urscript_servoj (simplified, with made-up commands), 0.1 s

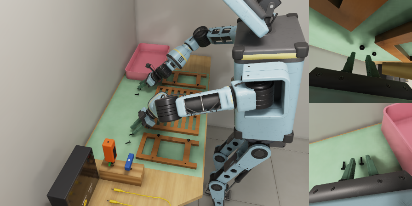R joints 84 28 -114 70 15 -35 -83, 655 -214 38, 76 4 -65, 5 -100 0, 30. L joints 87 17 -120 84 -149 81 130, 548 184 40, 61 44 -66, -59 81 0, 30. Torso joints 499. Base. Camera 163 1034 992, 23 -73 -64, -95 -30 0
right: servoj([1.4672, 0.4904, -1.9944, 1.2292, 0.2668, -0.6136, -1.4469])
right: rq_move(186)
left: servoj([1.5119, 0.2963, -2.0957, 1.4658, -2.6015, 1.4159, 2.2654])
left: rq_move(186)
set_torso([0.499])
set_base([0.000, 0.000, 0.0000])

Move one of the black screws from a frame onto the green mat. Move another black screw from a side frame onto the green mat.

right: servoj([1.5990, 0.5742, -2.0875, 1.4246, 0.4554, -0.6684, -1.5268])
left: servoj([1.5867, 0.3878, -2.0669, 1.6350, -2.4895, 1.3810, 2.1503])
left: rq_move(183)
set_torso([0.498])
set_base([0.000, 0.000, -0.0001])
